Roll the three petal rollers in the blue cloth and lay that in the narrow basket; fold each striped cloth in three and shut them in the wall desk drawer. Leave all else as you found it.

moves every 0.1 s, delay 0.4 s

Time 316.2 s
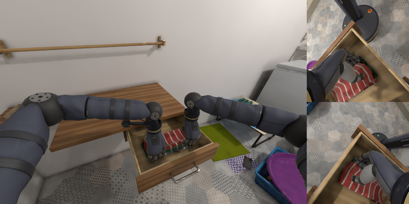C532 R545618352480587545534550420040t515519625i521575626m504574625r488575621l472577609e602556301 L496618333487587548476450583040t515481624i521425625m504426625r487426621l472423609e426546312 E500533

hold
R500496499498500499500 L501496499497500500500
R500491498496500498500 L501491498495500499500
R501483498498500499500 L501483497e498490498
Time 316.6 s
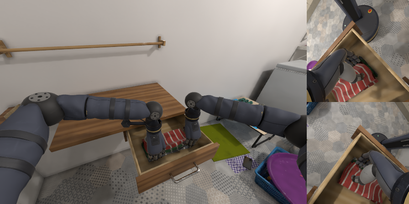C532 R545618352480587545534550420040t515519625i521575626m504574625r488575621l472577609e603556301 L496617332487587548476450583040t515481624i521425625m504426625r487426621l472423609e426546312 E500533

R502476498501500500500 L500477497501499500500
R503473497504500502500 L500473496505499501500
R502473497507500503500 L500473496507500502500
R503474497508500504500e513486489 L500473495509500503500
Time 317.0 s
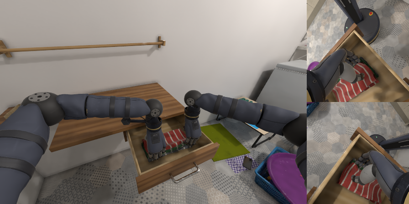C532 R545615351482589542535546418040t515519625i521575626m504574625r488575621l472577609e602556301 L496615332487589544476454585040t515481624i521425625m504426625r487426621l472423609e426546312 E500533

R504474496509500504500e515488487 L500474494510500503500
R504476495509500504500e516492486 L500476494509500503500
R503479496508500503500 L500479495508500503500
R502484498506500502500 L500484496506500502500
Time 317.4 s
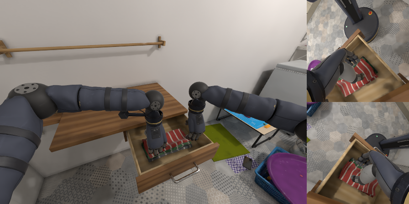C532 R546603351479585549533553422040t515519625i521575626m504574625r488575621l472577609e605551299 L496603330485585551476447581040t515481624i521425625m504426625r487426621l472423609e426538310 E500533

R502489498504500502500 L500489497505500501500
R501494499 L500494499
R500497500501500501500
hold
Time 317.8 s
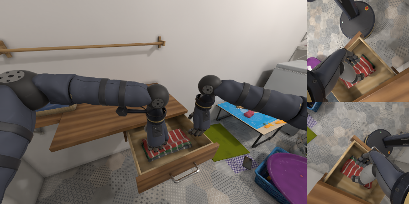C532 R547593349475576560530565430040t515519625i521575626m504574625r488575621l472577609e612547293 L496593328482576562479435573040t515481624i521425625m504426625r487426621l472423609e426529308 E500533

L500500500
R501501499t500505500i500495500m500496500r500496500l500495500 L499499499
R504501494500501500500t500506500i500494500m500495500l500494500 L495497498501501500500
R508501488500502500500t500506500i500494500m500495500r500496500l500494500 L490494497502502501500
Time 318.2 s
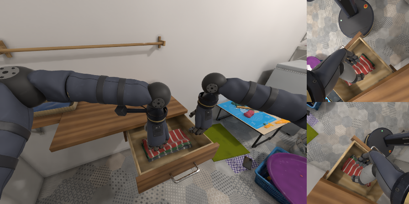C532 R548591349473574561529567432040t515519625i521575626m504574625r488575621l472577609e613547292 L496591328482574564479433571040t515481624i521425625m504426625r487426621l472423609e427527307 E500533

R512501482501504500500t500505500i500494500m500495500r500496500l500495500 L485491495502502501500e486491492
R515501478501505500500t500505500i500494500m500495500r500496500l500495500 L482489494503502500500
R516502476501504500500t500505500i500494500m500495500r500496500l500495500 L480489494503503500500
R516502476500504500500t500505500i500494500m500495500r500496500l501495500 L480488494503503501500
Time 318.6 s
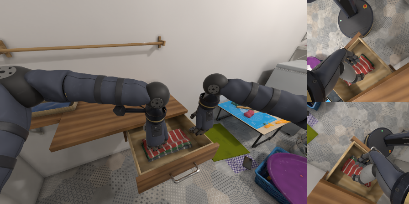C532 R549591347474574562528567431031t515524625i521570626m504570625r488571621l472572609e614547291 L494590328482574565480432571040t515481624i521425625m504426625r487426621l472423609e426527307 E500533

R516504476500504500500t499505500i500494500m500495500r500496500l501495500 L480489494503503501500
R516506476t499505500i500494500m500495500r500496500l500495500 L480489494504503501500
R515509476501501500500t500505500m500495500r500496500l500496500 L480488494504503501500
R514510477t500504499i500497499m500499500r500493500l500497500 L480488494503503501500
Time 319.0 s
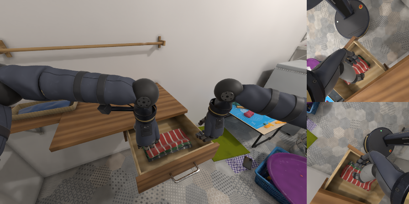C532 R555592338478573565524568431018t516530625i521562626m504564625r488567621l472565609e621548284 L487585326484571569483429569040t515481624i521425625m504426625r487426621l472423609e418524303 E500533

R514512478t501510497i500495498m500497499e514504474 L480488495503503501500e480493485
R513515479501500501500t500501500i500501500m500498500e512505474 L479489495503502501500
R510520484502500501500i500502501e509506478 L479489494503502501500
R506526490502500501500e507509484 L480489494503503501500
